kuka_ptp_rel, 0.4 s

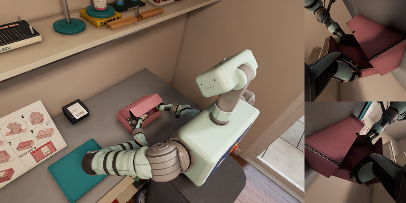R joints -8 26 -24 113 13 -4 -69, 435 -161 121, 98 -14 -16, 17 97 16, 0, tips 12 32 103, 16 42 104, 4 44 104. L joints 51 40 -99 111 -33 -79 62, 435 53 121, 98 12 -17, -15 98 -16, 1, tips 12 -31 104, 19 -44 105, 3 -47 103. Torso joints 322. Base. Camera -92 491 1017, 44 -52 -73, -68 -73 10

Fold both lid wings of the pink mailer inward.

R: PTP_REL {A1 -0.02, A2 0.06, A3 0.05, A4 0.14, A5 0.05, A6 -0.09, A7 0.05}
L: PTP_REL {A1 -3.83, A2 1.05, A3 -1.27, A4 5.53, A5 -1.36, A6 -4.64, A7 -2.20}
L: GRIP(15.9)
L: SET_thumb({thumb_x 0.2, thumb_y 11.6, thumb_z 0.6})
L: SET_index({index_x -0.2, index_y -11.8, index_z 0.0})
L: SET_middle({middle_x -0.3, middle_y -9.8, middle_z 0.9})
